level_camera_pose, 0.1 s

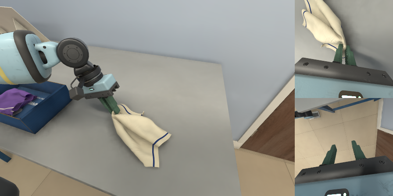R 369 229 118, 0 100 1, 31 -1 95, 46. L -113 338 313, 36 93 -12, -88 38 29, 10. Base. Head 18 42. Camera 380, 0 67 74, 100 0 0
R592557279500600501531499595046 L472585328536593488412538529010 B500500500 E500500

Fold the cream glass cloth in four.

R592557280 L468586330539591488413541528006
